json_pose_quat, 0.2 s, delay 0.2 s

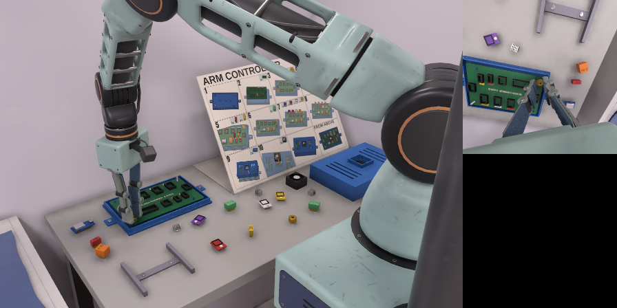R 593 135 43, 1 0 -100, -45 89 0, 16. Base. Camera -210 448 598, 72 -52 -45, -59 -81 -1
{"arm": {"position": [0.593, 0.135, 0.043], "rotation": [0.004, -0.229, 0.973, -0.001], "gripper": 0.016}, "base": [0.000, 0.000, 0.000]}

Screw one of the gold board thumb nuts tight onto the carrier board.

{"arm": {"position": [0.592, 0.135, 0.045], "gripper": 0.027}}
